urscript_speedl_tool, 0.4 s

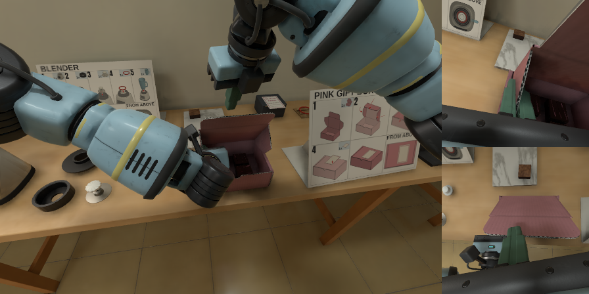R 22 187 344, -16 92 36, 93 2 38, 0. L -56 354 370, -17 45 88, 98 -4 21, 2. Base. Head 0 43. Camera 479, 0 68 73, 100 0 0

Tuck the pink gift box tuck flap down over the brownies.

speedl(in_tool([0.016, -0.001, 0.052, -0.01, -0.04, -0.04]), a=5) # right
rq_move(255) # right
speedl(in_tool([0.000, 0.000, 0.000, 0.00, 0.00, 0.00]), a=5) # left
rq_move(255) # left
set_base([0.000, 0.000, 0.000])
set_head([0.00, 0.00])
